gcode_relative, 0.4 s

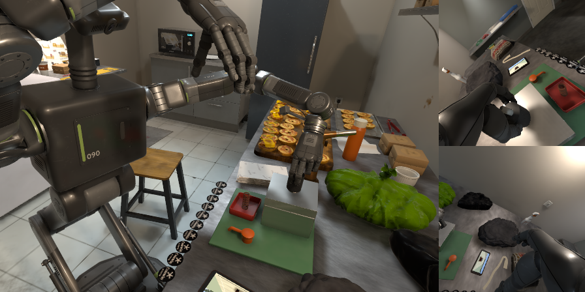R 435 45 501, 0 0 -100, 100 0 0, 96, tips 15 -12 123, 21 106 124, 4 106 125, -13 107 122, -28 104 102. L 512 360 173, 0 -1 -100, -24 97 -1, 37, tips 15 -20 124, 25 -71 126, 6 -72 125, -10 -43 56, -22 -42 51. Base. Camera 716 -326 606, -53 72 -46, 78 62 7

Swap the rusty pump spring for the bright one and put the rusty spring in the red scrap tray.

T1 G91 G1 X-0.6 Y0.1 Z0.2
T2 G91 G1 X0.0 Y-1.4 Z0.8 A0.1 B0.2 C0.9 S39.6
T2 M100 (thumb) -0.3 22.8 5.2
T2 M100 (index) 2.0 -14.6 3.1
T2 M100 (middle) 0.4 -13.2 3.7
